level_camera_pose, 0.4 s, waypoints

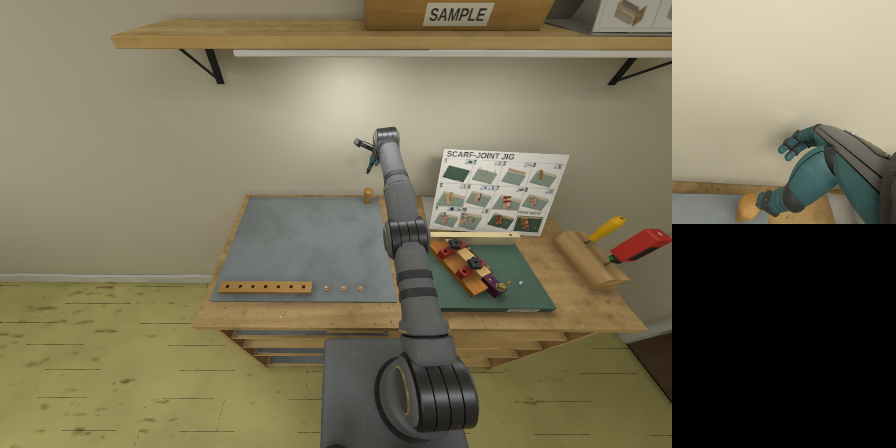R 137 496 727, -25 96 15, 50 0 87, 52, tips 13 7 104, 20 72 105, 5 72 106. Base. Head 0 49. Camera 1545, 0 75 66, 100 0 0
R534624432475596515550500587052t500500500i500500500m500500500 B500500500 E500500

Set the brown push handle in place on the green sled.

R534645432475596515551500586052t500499500
